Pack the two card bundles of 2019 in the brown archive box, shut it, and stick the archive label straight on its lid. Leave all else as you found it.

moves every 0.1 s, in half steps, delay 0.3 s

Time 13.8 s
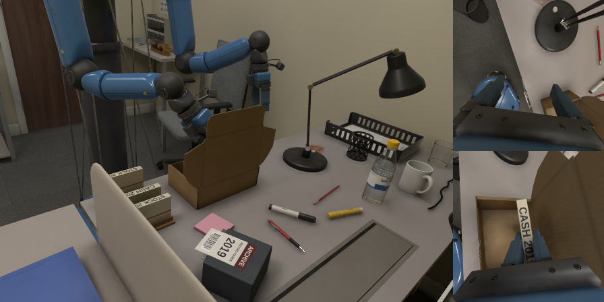C527 R503605456564577501557453432022e393567489 L539595529515598491522488403094e464568569

R500510500
R501524496501500498500
R502542492
R503556488501500498500
R505560489
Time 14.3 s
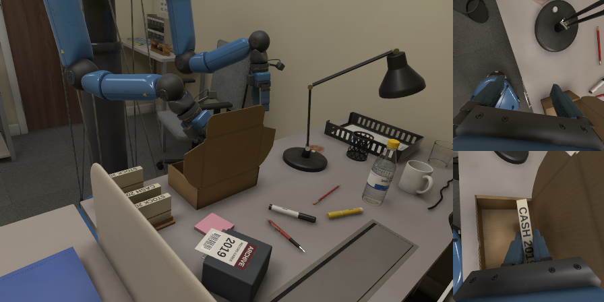C527 R503607456564577501557453432022e393567489 L539595529515598491522488403094e464568569

R503556490501498498500
R502544492
R501530496
R501518498
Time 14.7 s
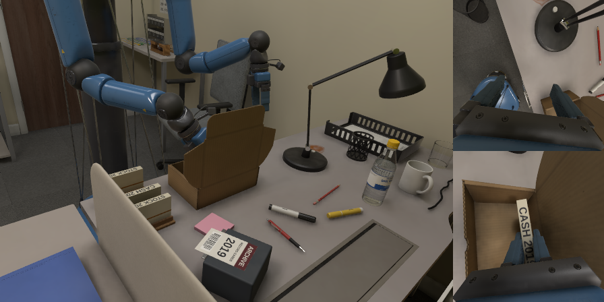C527 R504620453565576502557453432022e394567488 L539595529515598491522488403094e464568569

R500512500500500500532
hold
hold
hold
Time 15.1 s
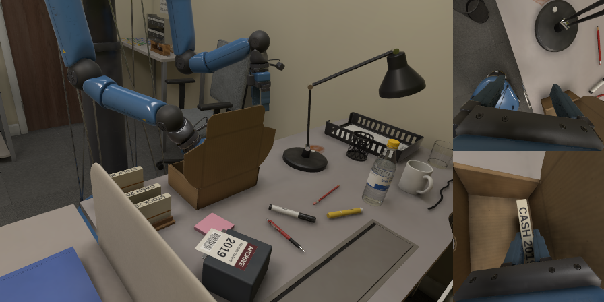C527 R505626452566575502557453433022e396567487 L539595529515598491522488403094e464568569

hold
hold
hold
hold
hold
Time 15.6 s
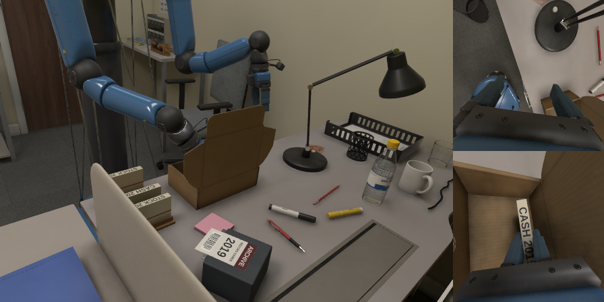C527 R505626452566575502557453433022e396567487 L539595529515598491522488403094e464568569

hold
hold
R498502501502500501500
R495504505503500503522
R491508510503500503500
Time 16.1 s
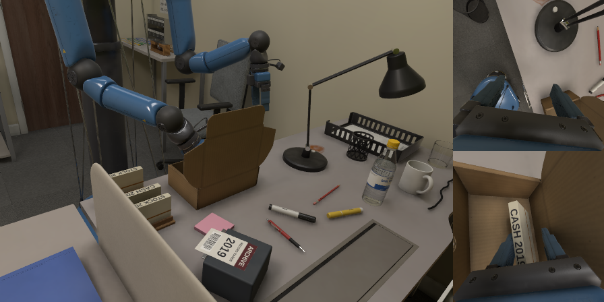C527 R505626452566575502557453433054e396567487 L539595529515598491522488403094e464568569

R490512514505500504500
R487514517509500507500
R484512518510500509500
R487508515510500509500
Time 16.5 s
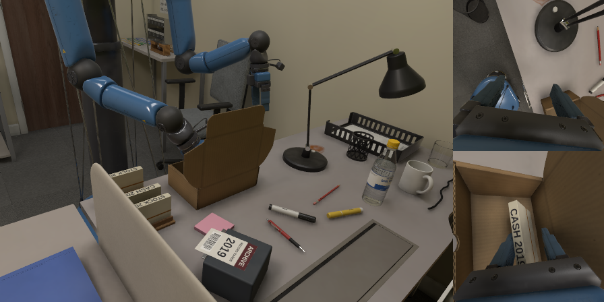C527 R504627453564576504557455432054e396567487 L539595529515598491522488403094e464568569

R493504510509500507500
hold
hold
R498490499
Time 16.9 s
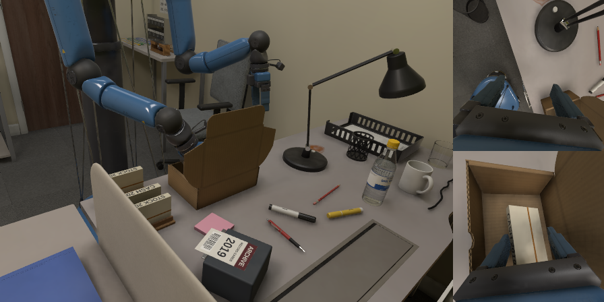C527 R501630457560580509560463429076e396567487 L539595529515598491522488403094e464568569

R498474501499500502484
R494448507
R492426506500500500466
R483428493501502502500
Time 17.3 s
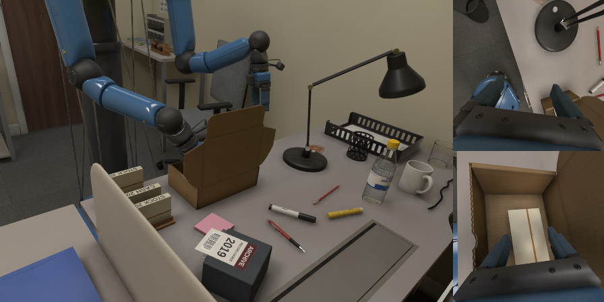C527 R500630458559580511560465428076e396567487 L539595529515598491522488403094e464568569

R474446474500504508500
R463474446501506513500
R453500424504508516500
R442512417503514518500
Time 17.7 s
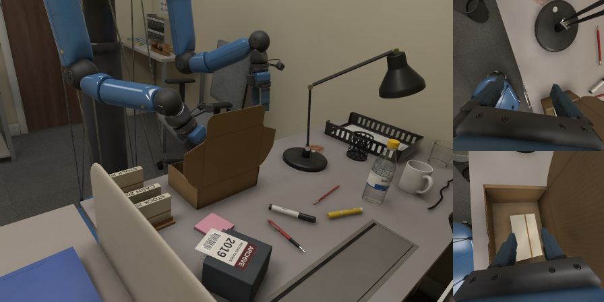C527 R498616458558581510560466428043e393568488 L539595529515598491522488403094e464568569

R436512418502518515500
R431506420503520511500
R432500423504518509500
R445492420506506508500
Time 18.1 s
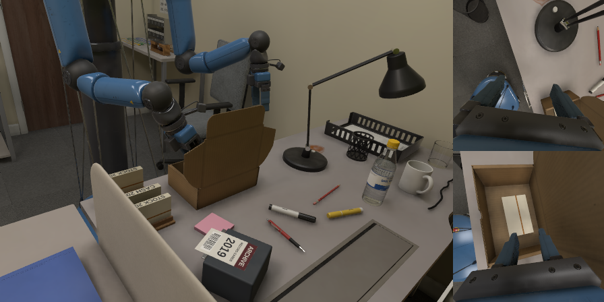C527 R488614443549587508558474423042e394567485 L539595529515598491522488403094e464568569

R461486416510494509500
R471486417508486515500
R473488424504484522500
R465488438498486529500
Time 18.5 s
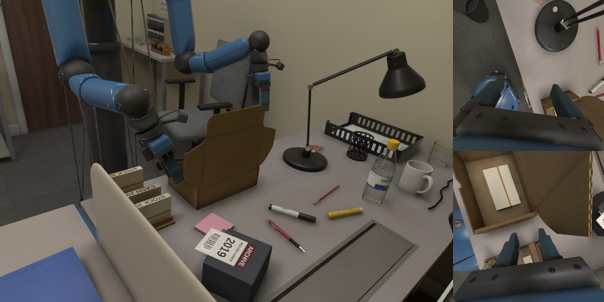C527 R473614425543590506551481416042e394566479 L538595529515598491522487403094e464568569

R457488453496490530500
R461490468498494522500
R470492479499498512500
R484496489500500506500
